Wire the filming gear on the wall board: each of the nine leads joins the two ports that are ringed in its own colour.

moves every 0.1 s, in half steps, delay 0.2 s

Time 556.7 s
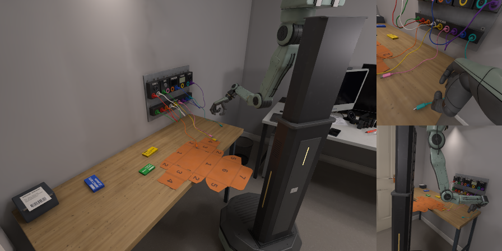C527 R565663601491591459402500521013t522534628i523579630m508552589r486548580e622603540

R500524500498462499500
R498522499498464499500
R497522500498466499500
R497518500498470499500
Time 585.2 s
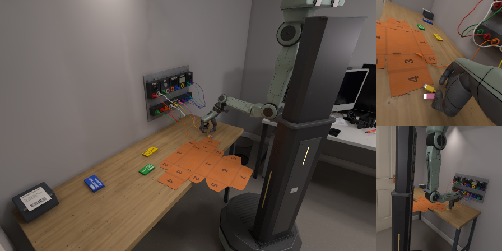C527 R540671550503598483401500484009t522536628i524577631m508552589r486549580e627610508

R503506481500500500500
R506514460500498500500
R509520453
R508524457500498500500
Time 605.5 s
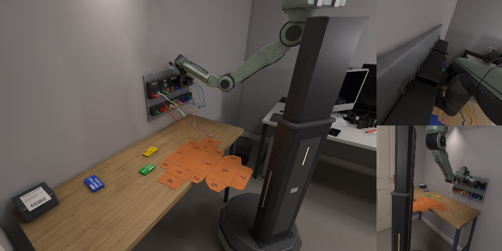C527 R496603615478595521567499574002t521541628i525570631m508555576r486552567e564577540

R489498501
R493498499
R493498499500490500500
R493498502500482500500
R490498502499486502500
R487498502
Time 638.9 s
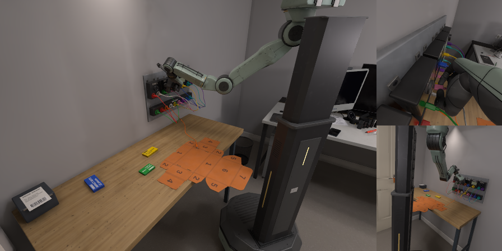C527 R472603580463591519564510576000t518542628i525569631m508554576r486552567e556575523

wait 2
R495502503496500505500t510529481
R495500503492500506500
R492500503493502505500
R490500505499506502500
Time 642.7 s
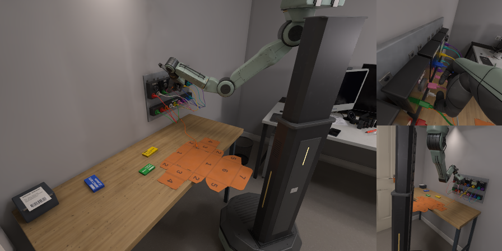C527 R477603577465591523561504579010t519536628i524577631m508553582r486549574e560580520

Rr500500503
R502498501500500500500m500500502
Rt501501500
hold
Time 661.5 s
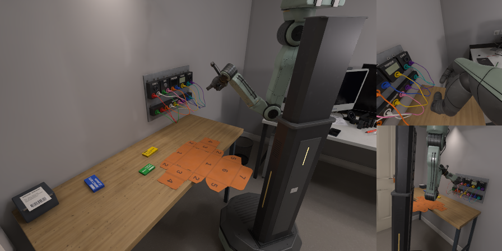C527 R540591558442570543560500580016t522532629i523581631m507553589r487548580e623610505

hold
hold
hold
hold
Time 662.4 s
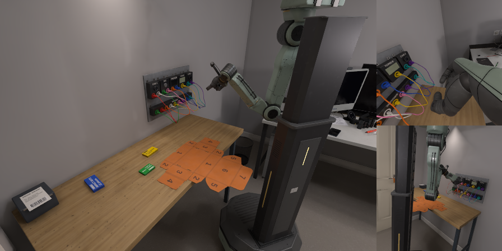C527 R540591558443570543560500580016t522532629i523581631m507553589r487548580e623610505

hold
hold
hold
hold
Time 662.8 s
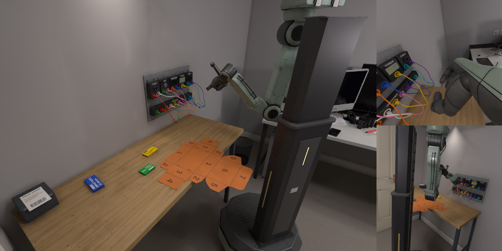C527 R540591558443570543560500580016t522532629i523581631m507553589r487548580e623610505

done
